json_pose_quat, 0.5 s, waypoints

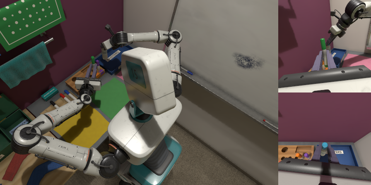R 596 -287 954, 70 -10 -71, -14 -99 0, 23. L 495 -102 982, 59 -79 -15, -80 -60 0, 17. Base. Camera -83 300 1799, 27 -46 -85, -78 -62 8
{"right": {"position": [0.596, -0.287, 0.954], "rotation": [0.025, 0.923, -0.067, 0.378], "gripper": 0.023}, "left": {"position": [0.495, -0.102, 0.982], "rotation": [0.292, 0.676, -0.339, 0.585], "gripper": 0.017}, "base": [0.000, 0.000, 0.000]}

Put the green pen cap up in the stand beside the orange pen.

{"right": {"position": [0.596, -0.287, 0.955], "rotation": [0.025, 0.923, -0.067, 0.379], "gripper": 0.000}, "left": {"position": [0.524, -0.069, 0.958], "rotation": [0.229, 0.668, -0.229, 0.670], "gripper": 0.000}}
